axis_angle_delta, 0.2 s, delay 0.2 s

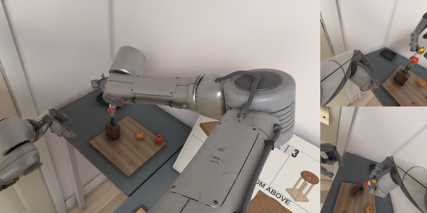R 675 52 183, -1 -1 -100, 70 72 -1, 21, tips 16 32 134, 26 69 135, 6 70 135, -11 44 69. L 585 152 90, 46 -48 -75, -72 -70 0, 15, tips 15 -29 135, 17 -72 135, 7 -47 80, -11 -44 71. Base. Camera 128 -264 737, 72 20 -67, 35 -93 10

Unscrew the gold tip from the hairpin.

right position: 0.0 0.2 0.0; rotation: 0.01 -0.01 -1.00 48.4; gripper: 2.1; thumb: 0.0 0.0 0.0; index: 0.0 0.0 0.0; middle: 0.0 0.0 0.0; ring: 0.0 0.0 0.1
left position: 0.0 0.0 0.0; thumb: 0.0 0.0 0.0; index: 0.0 0.0 0.0; middle: 0.0 0.0 0.1; ring: 0.0 0.0 0.0
base: 0.0 0.0 0.0
